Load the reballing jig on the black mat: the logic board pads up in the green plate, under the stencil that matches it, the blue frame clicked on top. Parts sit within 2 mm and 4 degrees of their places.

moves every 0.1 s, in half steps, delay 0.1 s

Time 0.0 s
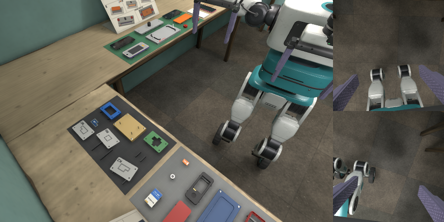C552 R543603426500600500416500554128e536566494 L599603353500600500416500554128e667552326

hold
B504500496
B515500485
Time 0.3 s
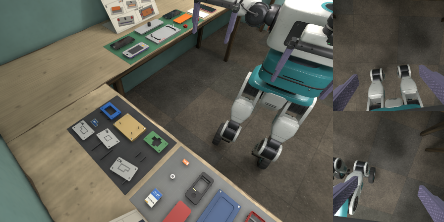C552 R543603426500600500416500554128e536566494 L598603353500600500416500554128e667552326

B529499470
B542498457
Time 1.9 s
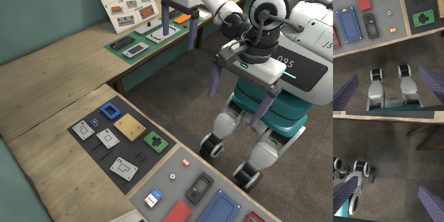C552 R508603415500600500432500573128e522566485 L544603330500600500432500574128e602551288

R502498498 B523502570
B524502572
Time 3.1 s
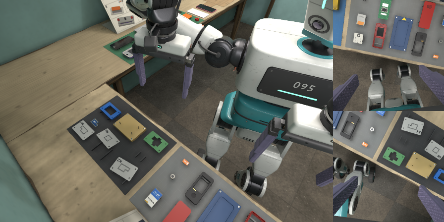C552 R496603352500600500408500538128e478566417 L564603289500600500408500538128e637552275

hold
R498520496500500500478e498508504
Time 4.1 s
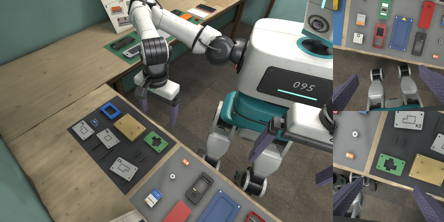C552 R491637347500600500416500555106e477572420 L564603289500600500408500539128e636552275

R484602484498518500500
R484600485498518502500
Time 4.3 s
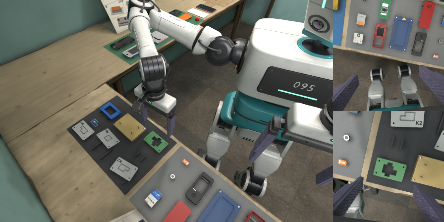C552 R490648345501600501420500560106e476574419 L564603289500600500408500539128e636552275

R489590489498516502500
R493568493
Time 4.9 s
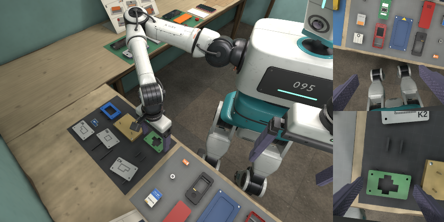C552 R487667343500600500427500568106e472582414 L564603289500600500408500539128e636552275

hold
hold
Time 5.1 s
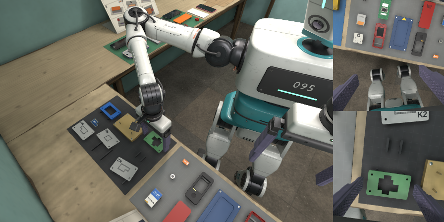C552 R487667343500600500427500568106e472582414 L564603289500600500408500539128e636552275

hold
R500504500
R500508500
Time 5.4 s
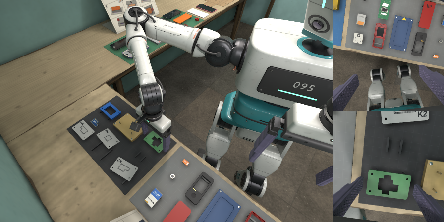C552 R487668343500600500426500568106e472582414 L564603289500600500408500539128e636552275

R500510500
R500508500
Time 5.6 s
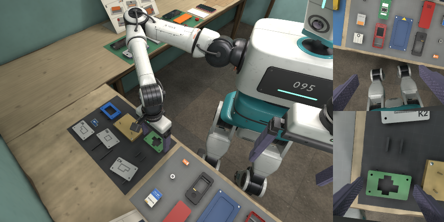C552 R487669343500600500426500568106e472583414 L564603289500600500408500539128e636552275

hold
R500502500
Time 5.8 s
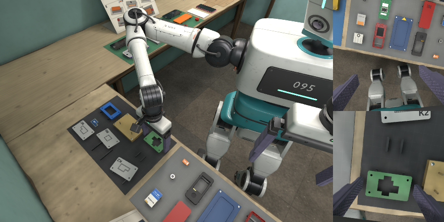C552 R488669343500600500427500568106e472583414 L564603289500600500408500539128e636552275

R500500500500500502482
R500500500
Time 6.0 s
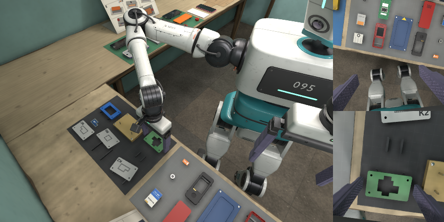C552 R487670343500600500427500568106e472583414 L564603289500600500408500539128e636552275

hold
hold
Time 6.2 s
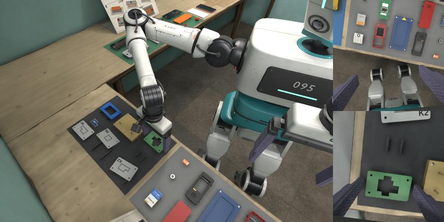C552 R487669343500600500427500568092e472583414 L564603289500600500408500539128e636552275

R500498500
R498482500
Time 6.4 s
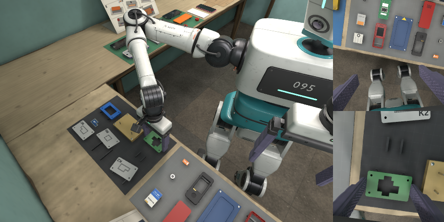C552 R487669343500600500427500568092e472583414 L564603289500600500408500539128e636552275

R490466505500500500495
R466466522
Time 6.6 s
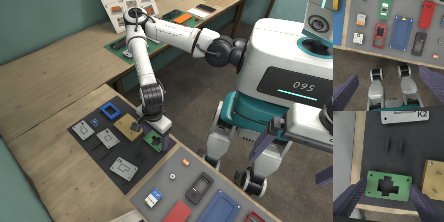C552 R487666343500600500427500568091e473581415 L564603289500600500408500539128e636552275

R440476538
R423486550
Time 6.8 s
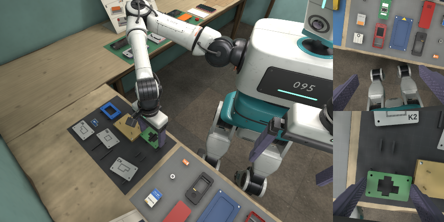C552 R482664346500600500426500568091e474577416 L564603289500600500408500539128e636552275

R417496555
R421500552
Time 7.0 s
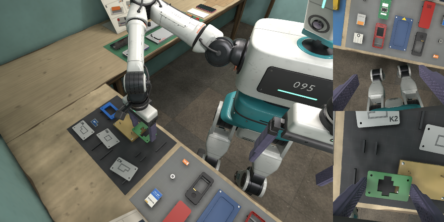C552 R471663353500600500427500568091e480566421 L564603289500600500408500539128e636552275

R426500548
R443500536
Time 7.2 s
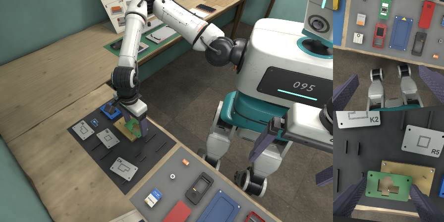C552 R465663357500600500427500568091e481564423 L564603289500600500408500539128e636552275

R464498524
R483498512
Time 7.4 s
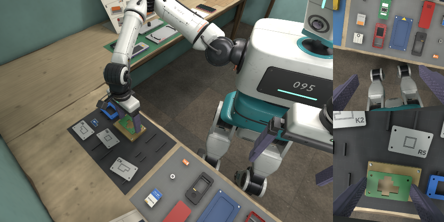C552 R459662361500600500426500568091e483563424 L564603289500600500408500539128e636552275

hold
hold
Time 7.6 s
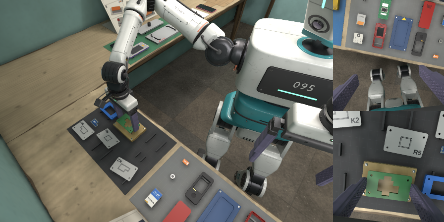C552 R458662361500600500427500568091e483562424 L564603289500600500408500539128e636552275

hold
R500504498
R502508498
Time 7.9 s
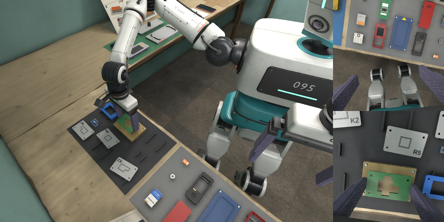C552 R458662361500600500427500568091e483562424 L564603289500600500408500539128e636552275

R502508500
R502508500
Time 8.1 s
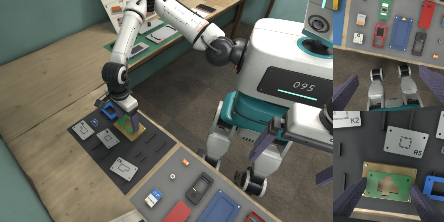C552 R458663361500600500427500568091e483563424 L564603289500600500408500539128e636552275

R500512500
R500514500
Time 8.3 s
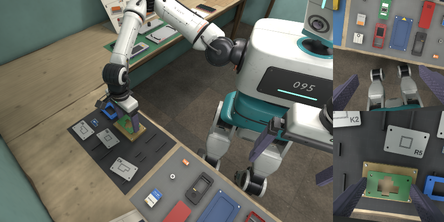C552 R459664361500600500427500568091e483563424 L564603289500600500408500539128e636552275

R500514500
R500512500
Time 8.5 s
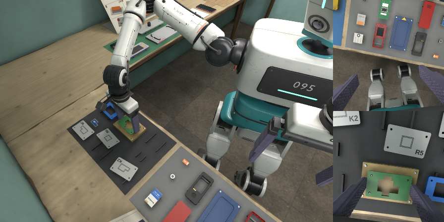C552 R459666361500600500426500568091e482564423 L564603289500600500408500539128e636552275

R500510500
R500508500
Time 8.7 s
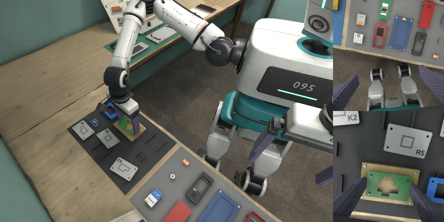C552 R459667361500600500427500568091e482564423 L564603289500600500408500539128e636552275

hold
hold
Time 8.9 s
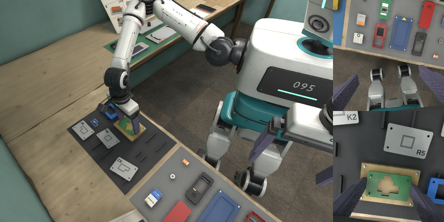C552 R459668361500600500427500568091e481565423 L564603289500600500408500539128e636552275

R500500500500498500511
hold
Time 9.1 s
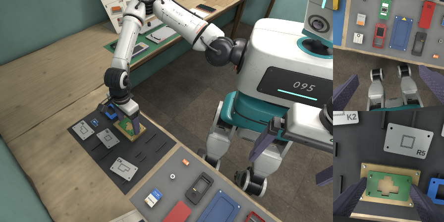C552 R459668361500600500427500568091e481565423 L564603289500600500408500539128e636552275

hold
hold
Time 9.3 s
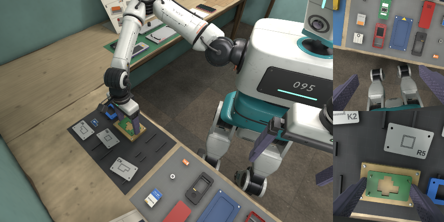C552 R459668361500600500426500567091e481565423 L564603289500600500408500539128e636552275

hold
hold
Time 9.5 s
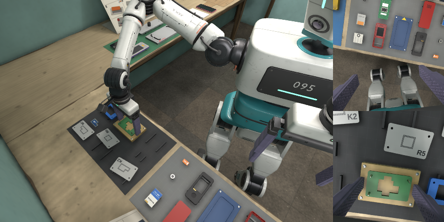C552 R459668361500600500426500567102e481565423 L564603289500600500408500539128e636552275

R500498500
R500480500500502500500
R496462500500508500460
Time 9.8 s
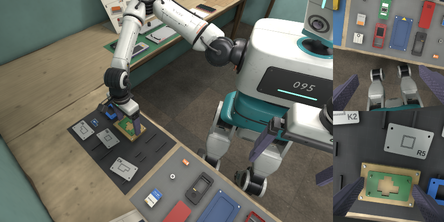C552 R459668361500600500426500567102e481565423 L564603289500600500408500539128e636552275

R482456504500538500460
R466464505500570500460
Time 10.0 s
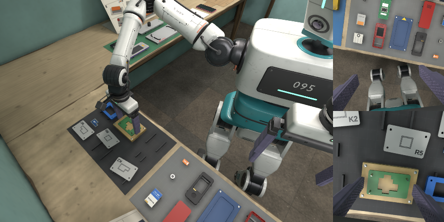C552 R458664361500600500428500569102e483563424 L564603289500600500408500539128e636552275

R460480506500586498500
R460494506500592500475
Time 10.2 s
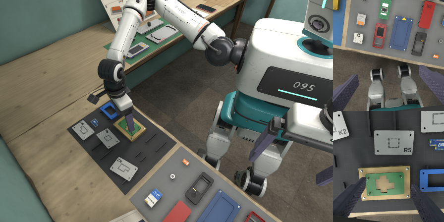C552 R455660361500600500448500585084e483562424 L564603289500600500408500539128e636552275

R460500506500594500500
R460500506498596500500
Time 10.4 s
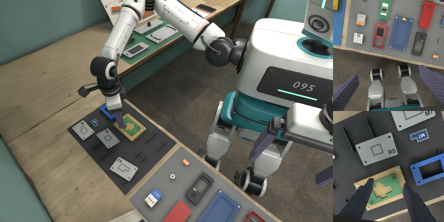C552 R450659362500600500480500598062e483561423 L564603289500600500408500539128e636552275

R460500506498596500500
R458500506500594502500
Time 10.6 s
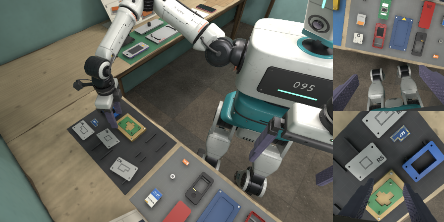C552 R446659363501600500516500599062e482561421 L564603289500600500408500539128e636552275

R458500506500594500500
R460500506500596500500
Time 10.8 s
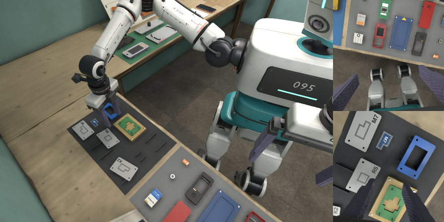C552 R440659363500600500557500582059e481562419 L564603289500600500408500539128e636552275

R460500506500596500500
R460500506500594502500
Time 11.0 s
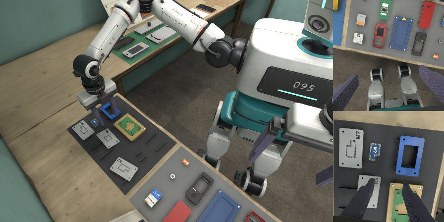C552 R437659364501600500577500564059e480562418 L564603289500600500408500539128e636552275

R458500506500594502500
R458500506500596500500
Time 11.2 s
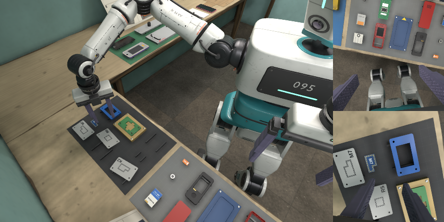C552 R433659364500600500595500533059e479562416 L564603289500600500408500539128e636552275

R460500506500596500500
R460502506500594502500
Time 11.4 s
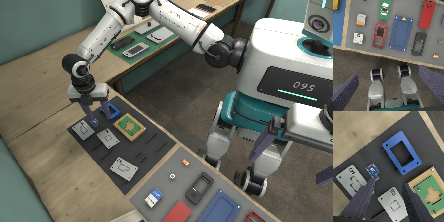C552 R427659365501600500599499488059e477563413 L564603289500600500408500539128e636552275

R460514506500588502500
R462528506500578502500
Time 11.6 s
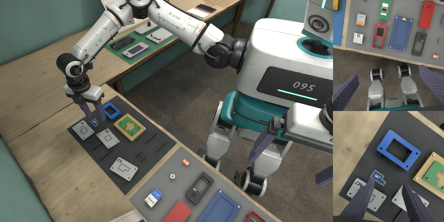C552 R423659366500600500589500454059e475565411 L564603289500600500408500539128e636552275

R476536502500548500500
R490536501498518500500
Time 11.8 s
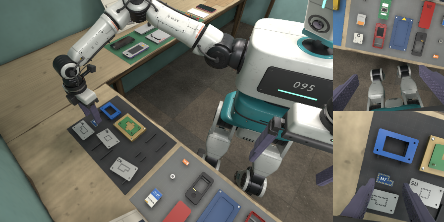C552 R419663366500600500574500433059e474568409 L564603289500600500408500539128e636552275

R498522500
R500508500500500502500
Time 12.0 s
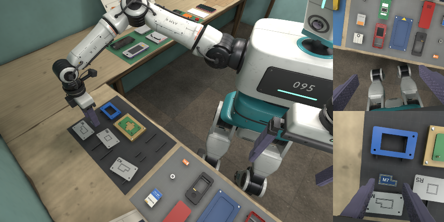C552 R419667367501600500571499430059e473570409 L564603289500600500408500539128e636552275

hold
hold
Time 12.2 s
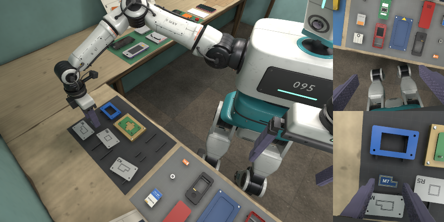C552 R419667366500600500571499430059e473570409 L564603289500600500408500539128e636552275

R500506500
R500512502
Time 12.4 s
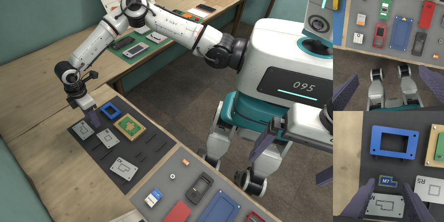C552 R419667366500600500571500430059e473570409 L564603289500600500408500539128e636552275

R500516502
R502516502
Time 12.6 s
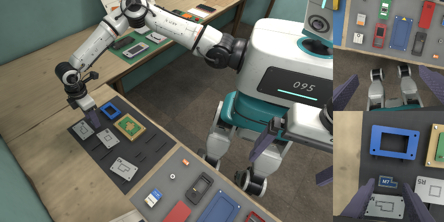C552 R419669367500600500571500430059e473571409 L564603289500600500408500539128e636552275

R502512500
R500508500500498500482
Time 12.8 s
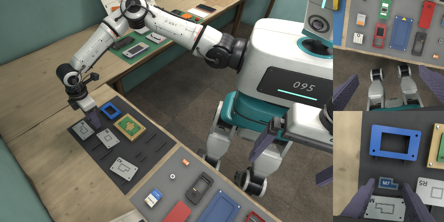C552 R419670367500600500571500430059e473571409 L564603289500600500408500539128e636552275

R500504500
hold
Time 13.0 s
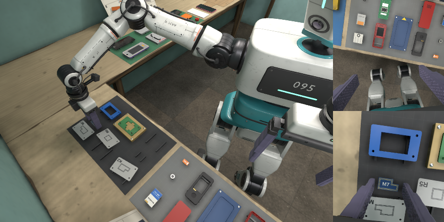C552 R419671367500600500572500430059e472572409 L564603289500600500408500539128e636552275

R500500500
R500496500500500500495
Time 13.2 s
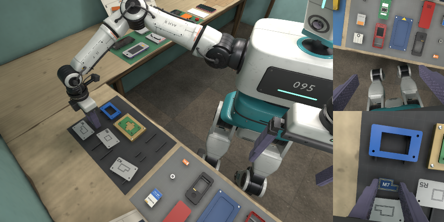C552 R419671367500600500572500431044e472572409 L564603289500600500408500539128e636552275

R502480500
R506460499500496500500
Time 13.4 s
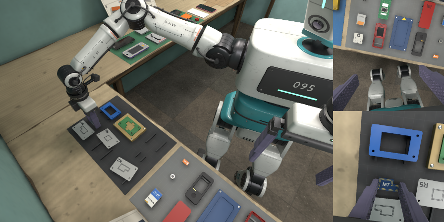C552 R419671367500600500572500431044e473570409 L564603289500600500408500539128e636552275

R524452496500474500500
R542458494500448500500
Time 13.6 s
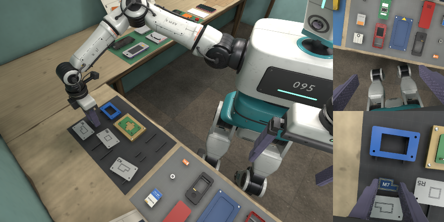C552 R420667367500600500573500431044e474569409 L564603289500600500408500539128e636552275

R546474493500426500500
R540490496502410500500
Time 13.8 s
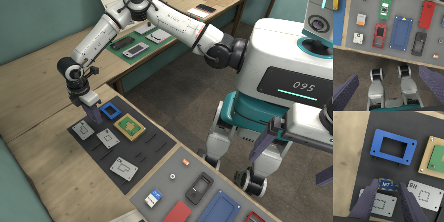C552 R424662366499600500584500446044e476564411 L564603289500600500408500539128e636552275

R536500496502404498500
R536502494502404498500
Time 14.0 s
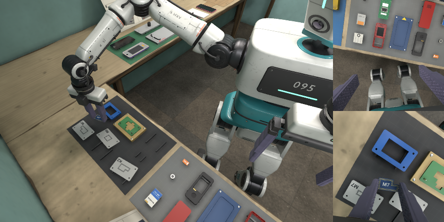C552 R428661366499600500597501477044e478562413 L564603289500600500408500539128e636552275

R536502494500404498500
R536500496500404500500
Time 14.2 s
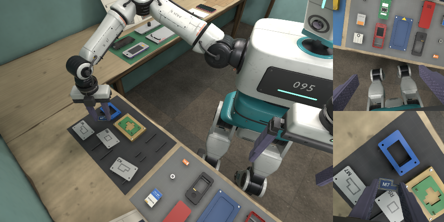C552 R432661365500600500599500513044e479562415 L564603289500600500408500539128e636552275

R536500494500404500500
R536500494502404498500
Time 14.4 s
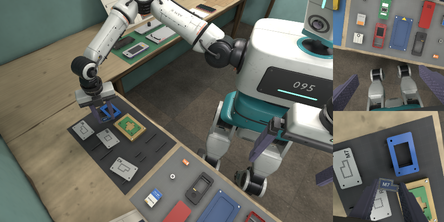C552 R437661365499600500583501556044e480562418 L564603289500600500408500539128e636552275

R536500494502404498500
R536500494500404500500
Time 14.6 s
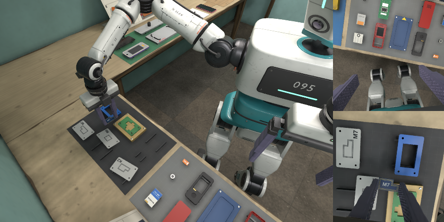C552 R441661364500600500558500581044e481562420 L564603289500600500408500539128e636552275

R536500496500404500500
R536500496500402498500
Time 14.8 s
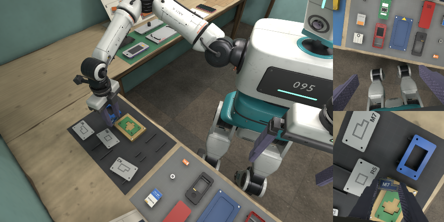C552 R444661363500600500534500594044e481562421 L564603289500600500408500539128e636552275

R536500494502402498500
R536502494502404500500
